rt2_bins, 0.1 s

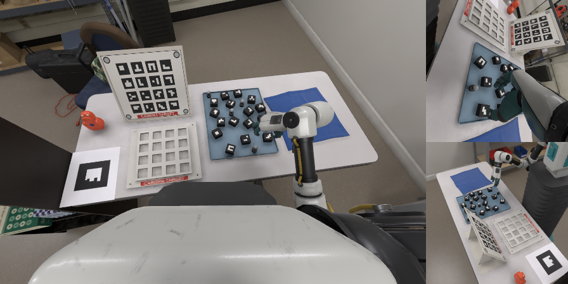R 385 -223 129, 17 -18 -97, 34 93 -12, 56, tips 15 11 124, 24 80 126, 6 83 125, -10 40 66, -21 39 60. Base. Head 0 63. Camera 56 -4 717, 45 0 -89, -1 -100 0

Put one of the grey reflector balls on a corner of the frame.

0 126 131 122 133 133 138 157 128 130 128 128 128 128 128 125 128 128 128 128 128 128 128 128 128 128 128 128
